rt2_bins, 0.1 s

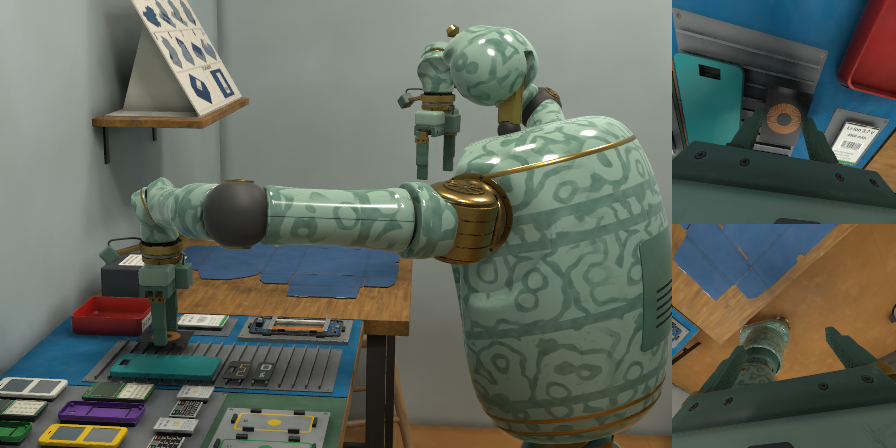R 393 -267 232, 0 0 -100, 0 -100 0, 110. L 586 338 33, 0 -1 -100, 44 -90 1, 55. Base. Camera -394 1418 548, 51 -83 -23, -85 -52 1

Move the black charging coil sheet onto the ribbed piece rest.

0 128 128 128 128 128 128 0 132 133 125 128 128 128 141 128 128 128
